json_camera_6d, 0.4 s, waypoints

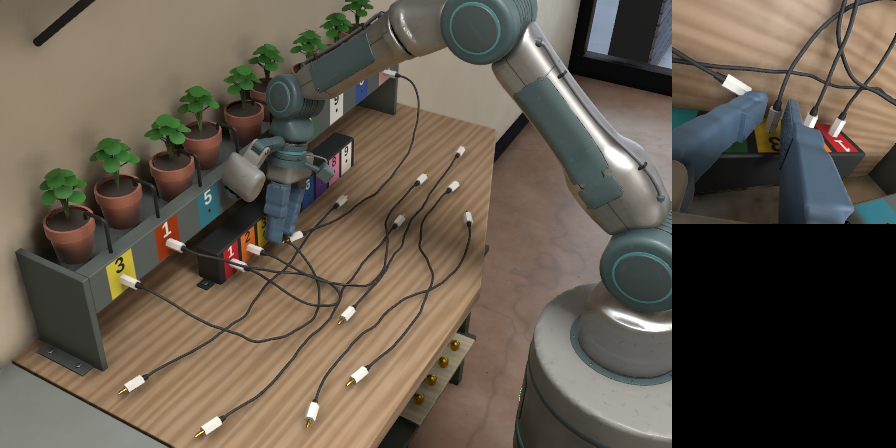R -107 19 1423, -16 93 33, -46 23 -86, 20. Base. Camera 886, 1 -81 -58
{"arm": {"position": [-0.107, 0.019, 1.423], "rotation": [0.871, 0.294, -0.393, -0.463, 0.227, -0.857], "gripper": 0.020}, "base": [0.000, 0.000, 0.000]}

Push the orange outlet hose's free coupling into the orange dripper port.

{"arm": {"position": [-0.059, -0.017, 1.427], "rotation": [0.710, 0.405, -0.576, -0.672, 0.144, -0.727], "gripper": 0.020}, "base": [0.000, 0.000, 0.000]}
